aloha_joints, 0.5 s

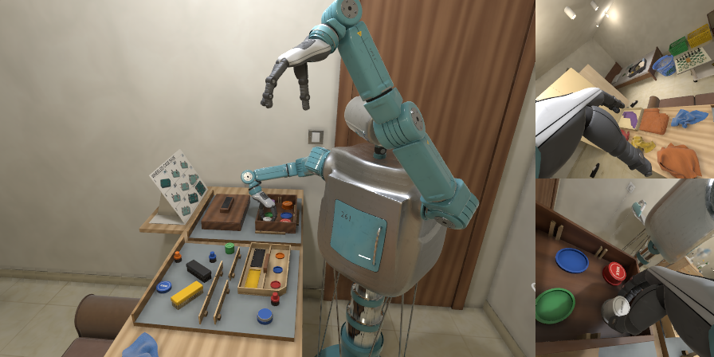R joints -53 43 56 96 92 -109 -134, 67 -533 61, 3 1 -100, -25 97 0, 37, tips 16 20 125, 24 71 125, 7 72 125. L joints 144 -17 -27 25 30 -113 29, 448 7 725, 19 0 -98, -98 0 -19, 96, tips 15 12 123, 21 -106 124, 4 -106 125. Torso joints 388. Base. Camera 927 525 847, -58 -71 -39, -77 64 -1
[2.505, -0.299, -0.468, 0.428, 0.520, -1.969, 0.508, 1.00, 0.015, 0.012, 0.123, 0.021, -0.106, 0.124, 0.004, -0.106, 0.125, -0.920, 0.751, 0.970, 1.677, 1.609, -1.899, -2.341, 0.39, 0.016, 0.020, 0.125, 0.024, 0.071, 0.125, 0.007, 0.072, 0.125, 0.388, 0.000, 0.000, 0.000]

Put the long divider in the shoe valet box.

[2.505, -0.299, -0.468, 0.428, 0.520, -1.968, 0.508, 1.00, 0.015, 0.012, 0.123, 0.021, -0.106, 0.124, 0.004, -0.106, 0.125, -0.963, 0.754, 1.093, 1.748, 1.675, -1.984, -2.273, 0.50, 0.016, 0.015, 0.125, 0.024, 0.077, 0.125, 0.007, 0.078, 0.125, 0.388, 0.000, 0.000, 0.000]
